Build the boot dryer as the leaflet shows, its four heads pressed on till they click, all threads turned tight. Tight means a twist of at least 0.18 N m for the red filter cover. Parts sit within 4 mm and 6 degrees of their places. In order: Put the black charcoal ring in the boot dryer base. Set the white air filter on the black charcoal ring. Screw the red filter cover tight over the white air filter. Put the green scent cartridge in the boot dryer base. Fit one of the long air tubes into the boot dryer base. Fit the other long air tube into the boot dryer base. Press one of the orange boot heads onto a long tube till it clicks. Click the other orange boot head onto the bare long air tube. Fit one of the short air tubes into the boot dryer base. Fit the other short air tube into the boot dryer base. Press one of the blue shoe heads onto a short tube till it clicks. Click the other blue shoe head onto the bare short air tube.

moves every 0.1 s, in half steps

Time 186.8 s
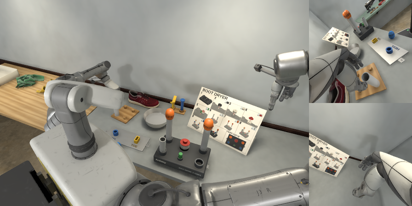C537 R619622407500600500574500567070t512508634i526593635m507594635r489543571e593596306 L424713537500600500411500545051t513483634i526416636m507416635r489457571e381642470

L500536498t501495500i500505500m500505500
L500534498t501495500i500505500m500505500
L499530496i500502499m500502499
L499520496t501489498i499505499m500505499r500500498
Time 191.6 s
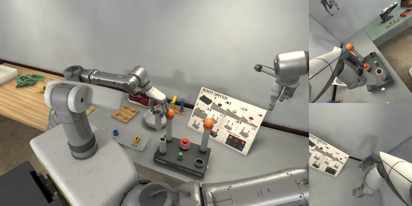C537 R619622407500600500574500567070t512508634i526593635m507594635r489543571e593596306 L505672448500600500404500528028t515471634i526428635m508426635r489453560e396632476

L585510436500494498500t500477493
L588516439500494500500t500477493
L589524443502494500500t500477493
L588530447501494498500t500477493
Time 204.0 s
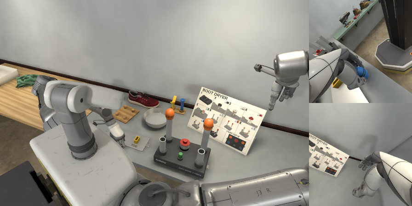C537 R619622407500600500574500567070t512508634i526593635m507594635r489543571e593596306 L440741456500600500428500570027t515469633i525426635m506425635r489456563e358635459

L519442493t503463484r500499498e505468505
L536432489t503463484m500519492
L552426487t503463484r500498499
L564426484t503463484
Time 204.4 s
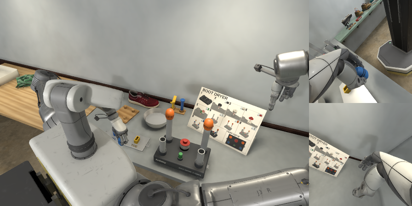C537 R619622407500600500574500567070t512508634i526593635m507594635r489543571e593595306 L447727454500600500428500570027t515469633i525426635m506426635r489454561e360629461

L572426484500500498500t503463484
L574428484t503463484
L579432485t503463484
L582436484t503463484
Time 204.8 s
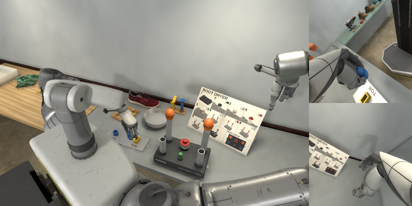C537 R619622407500600500574500567070t512508634i526593635m507594635r489543571e593595306 L463712451500600500428500570027t515469633i525426635m506426635r489453560e366629465

L586442481t503463484
L589448476t503463484e572516534
L590452472t502463484
L588456466t502463484
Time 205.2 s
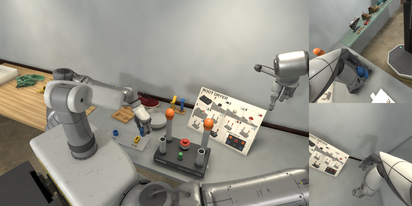C537 R619622407500600500574500567070t512508634i526593635m507594635r489543571e593596306 L483700446500600500428500570027t515469633i525426635m506426635r489453560e381632472

L587464462t502463484
L584472463t502463484
L576484467t502463484
L561494472t502463484
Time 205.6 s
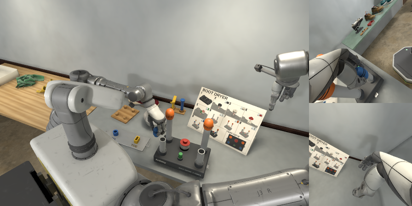C537 R619622407500600500574500567070t512508634i526593635m507594635r489543571e593596306 L501695439500600500429500570027t515469633i525426635m506426635r489453560e400638476

L543504481t502463484
L526508487t502463484
L511506495t502463484
Lt502463484
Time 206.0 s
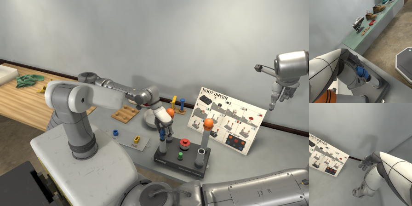C537 R619622407500600500574500567070t512508634i526593635m507594635r489543571e593596306 L509696436500600500428500570027t515469633i525426635m506426635r489453560e407641477

Lt501463484
Lt501463484
Lt501463484
Lt501463484
Lt501463484
Lt501463484
L496498499t501463484
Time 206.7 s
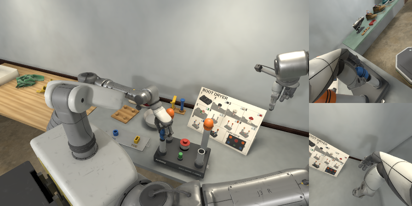C537 R619622407500600500574500567070t512508634i526593635m507594635r489543571e593596306 L509696436501600500428500570027t515469633i525426635m506426635r489453560e407641477

Lt501463484
Lt501463484
Lt501463484
Lt500463484
Lt500463484
L498500499500500502500t500463484
L498504500t500463484
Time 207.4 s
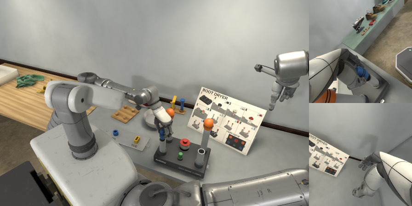C537 R619622407500600500574500567070t512508634i526593635m507594635r489543571e593596306 L508696436500600500428500570027t515469633i525426635m506426635r489453560e407641477

L498506500t500463484
L498510499t500463484
L498512499t500463484
L498516499t500463484
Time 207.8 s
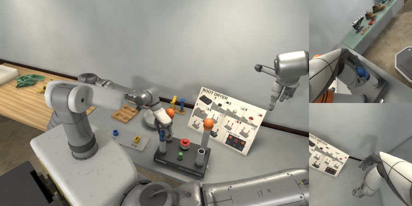C537 R619622407500600500574500567070t512508634i526593635m507594635r489543571e593596306 L508699437500600500428500570027t515469633i525426635m506426635r489453560e407642476

L498516499t500463484
L498516499t500463484
L498516500t499463484
L500514500t499463484
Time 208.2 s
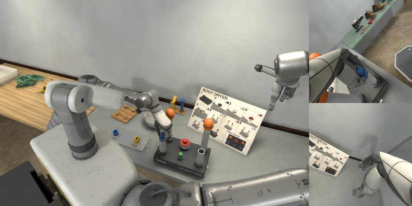C537 R619622407500600500574500567070t512508634i526593635m507594635r489543571e593596306 L508703437500600500428500570027t515469633i525426635m506426635r489453560e407644476

L500510498t499463484
L497512497t499463484
L498518499t499463484m501519492
L498522499t499463484
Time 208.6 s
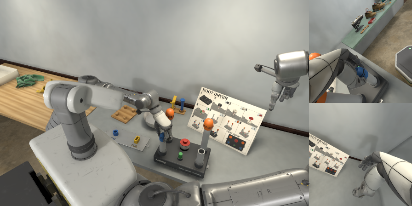C537 R619622407500600500574500567070t512508634i526593635m507594635r489543571e593596306 L508703437500600500428500570027t515470633i525426635m506426634r489453560e407645476

L498526499t504462484m500518493
L497528497t504462484
L495530497t504462483
Lt504462483
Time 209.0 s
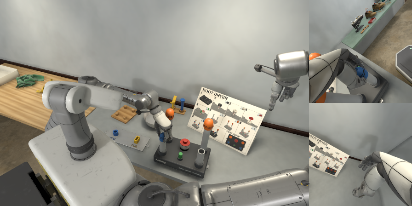C537 R619622407500600500574499567070t512508634i526593635m507594635r489543571e593596306 L508704437501600501428500570027t515470633i526427635m506426634r489453560e407646476

Lt504462483
Lt504462484
L496528499t504462484
L496518499t504462484
L498504499500500500500t504465486i498517495m500516494
L497498497t501484496i499508498m500508498
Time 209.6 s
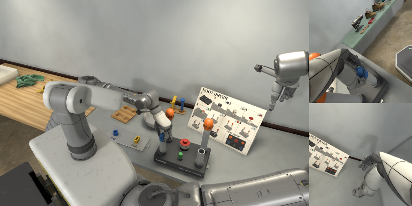C537 R619623407500600500574500567070t512508634i526593635m507594635r489543571e593596306 L508703437501600501429500570027t515470633i526427635m506426634r489453560e407645476

Lt500501500i500501500m500501500
Li499500500m500500499
Li500499500m500499500
Lt500500499i500499500
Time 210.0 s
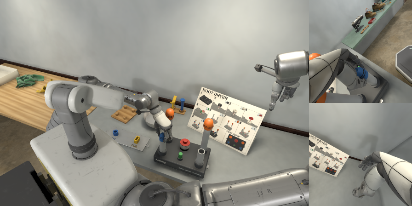C537 R619622407500600500574500567070t512508634i526593635m507594635r489543571e593596306 L508703437501600501428500570031t515473633i526426635m506425634r489453560e407645476

Lt500501500i500498500m500498500
Lt499506500i500494500m500494500r500501502
Lt498511501i500489500m500488500r500502505
L498498499m500490501r500503507
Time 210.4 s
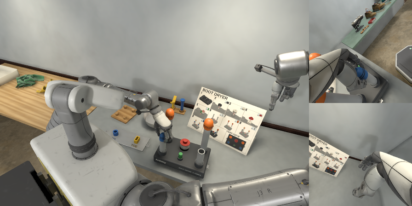C537 R619622407500600500574500567070t512508634i526593635m507594635r489543571e593596306 L508703437501600500428500570043t514478633i526420635m506419634r489454562e407645476

Lt499506501i500495501m500495501r500502507
Lm501500500r500501505
Lm501501500r500500504
hold
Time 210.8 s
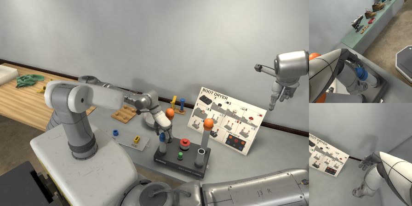C537 R619622407500600500574500567070t512508634i526593635m507594635r489543571e593596306 L508703437501600500428500570054t513485634i526414636m507414635r489457570e406645476

hold
L498480499
L498460499e503472505
L498446499500502500500
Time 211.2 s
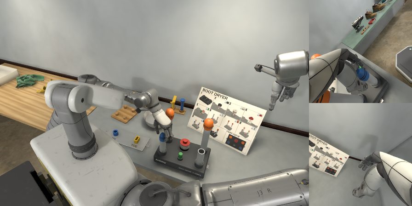C537 R619622407500600500574500567070t512508634i526593635m507594635r489543571e593596306 L508699437501600500428500570054t513485634i526414636m507414635r489456571e406642476

L498444499
L492454502500502500500
L483466506500502500500
L466472513500502500500
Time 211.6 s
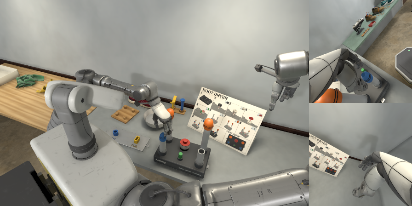C537 R619622407500600500574500567070t512508634i526593635m507594635r489543571e593596306 L506689437501600501430500571054t513485634i526414636m507414635r489456571e405636477

L447478517500504500500
L428488526500504500500
L411496532498504500500
L401504535499506502500
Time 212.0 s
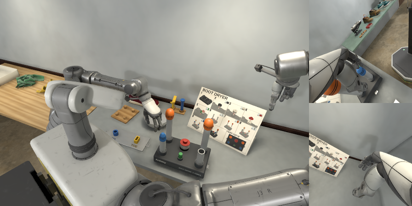C537 R619622407500600500574500567070t512508634i526593635m507594635r489543571e593596306 L492686443502600500432501573054t513485634i526414636m507414635r489456571e389630474

L400510537500506502500
L400516539500506502500e422462468
L400520537
L400526537499504502500
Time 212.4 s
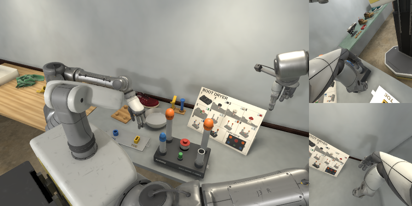C537 R619622407500600500574500567070t512508634i526593635m507594635r489543571e593596306 L470690451501600501434500575054t513485634i526414636m507414635r489456571e370621467

L400532537499506502500
L401536535500506502500
L403540532500506502500
L405544532
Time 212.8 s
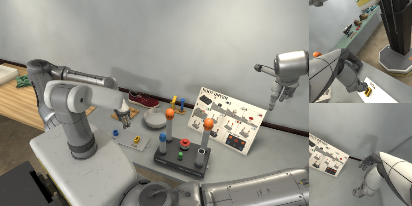C537 R619622407500600500574500567070t512508634i526593635m507594635r489543571e593596306 L449697459501600500438501578054t513485634i526414636m507414635r489456571e358614458

L407546531500504502500
L406546529500506502500
L405546526500506502500
L405544526500504502500
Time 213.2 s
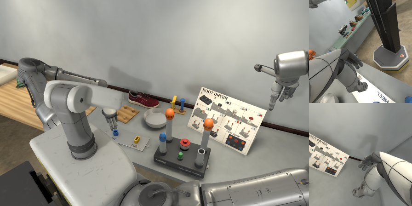C537 R619622407500600500574500567070t512508634i526593635m507594635r489543571e593596306 L428708466501600500441501580054t513485634i526414636m507414635r489456571e353610453

L407546525500504502500
L411552522500504502500
L418556520500504502500
L433556519500504502500
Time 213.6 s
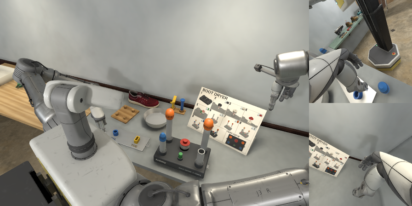C537 R619622407500600500574500567070t512508634i526593635m507594635r489543571e593596306 L409720471501600499443501582054t513485634i526414636m507414635r489456571e351611451

L448550515502504501500
L463540509
L475528506
L488514503500502502500
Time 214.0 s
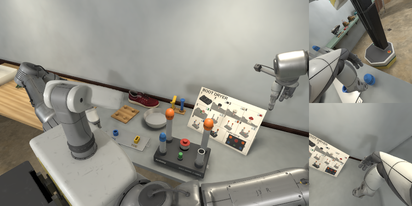C537 R619622407500600500574500567070t512508634i526593635m507594635r489543571e593596306 L400729475501600500444501583054t513485634i526414636m507414635r489456571e350616452

hold
hold
hold
hold
hold
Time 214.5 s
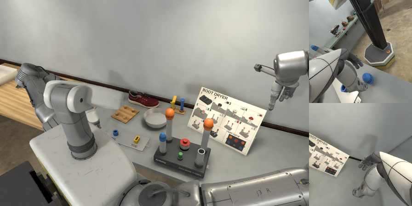C537 R619622407500600500574500567070t512508634i526593635m507594635r489543571e593596306 L399730475500600500445500583054t513485634i526414636m507414635r489456571e350617452

L503496495
hold
hold
hold
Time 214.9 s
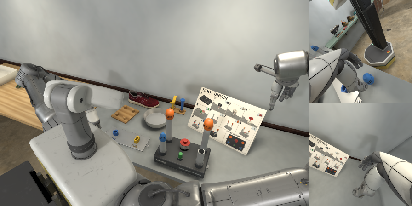C537 R619622407500600500574500567070t512508634i526593635m507594635r489543571e593596306 L400729475500600500445500583054t513485634i526414636m507414635r489456571e350616452

L501512498e506510507
L502526500e509520510
L502536500
L500538498t500498500i500503499m500501500
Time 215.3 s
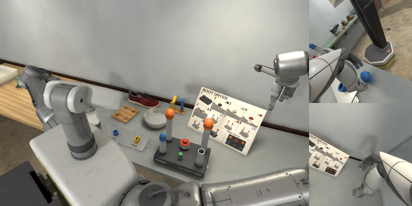C537 R619622407500600500574500567070t512508634i526593635m507594635r489543571e593596306 L400736475500600500445500583054t513485634i526415636m507414635r489456571e352620454

L500536498t501495500i500506499m500505500
L500530498i500505500
L499522496t500499500i499500500m500501500
L499516496t501490498i499505499m499504499r500500499
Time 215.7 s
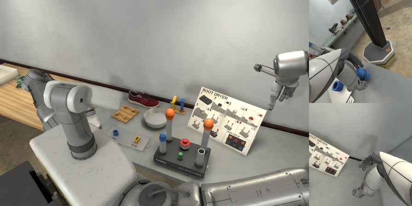C537 R619622407500600500574500567070t512508634i526593635m507594635r489543571e593596306 L400742475500600500445500583046t513481634i525419635m507418635r489456571e353626455

L500508498t500499500i500501500m500501500r500501500
Lt500495500i500503500m500503500r500501500
Lt499503501i500498501m500500501r500500501
Lt500500501i500501500m500501500
Lt500497500i500504500m500504500
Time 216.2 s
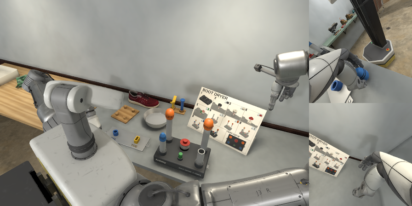C537 R619622407500600500574500567070t512508634i526593635m507594635r489543571e593596306 L400743475500600500445500583040t514477634i525421635m507421635r489457572e353627456

Lt501493500i500508500m500507500
Lt502490500i500510500m500510500
Lt502490500i500510500m500511500
Lt501485496i499506498m500505498r500500498
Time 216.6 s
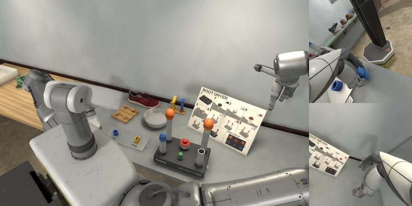C537 R619622407500600500574500567070t512508634i526593635m507594635r489543571e593596306 L400743475500600500445500583030t514474635i526429636m507428637r489457572e353627456

Lt503469489i498512495m499511494r500500497
Lt505457480i497518492m499517490r500500497
Lt505460482r500500497
Lt505460482i497524492m499522491r500500497
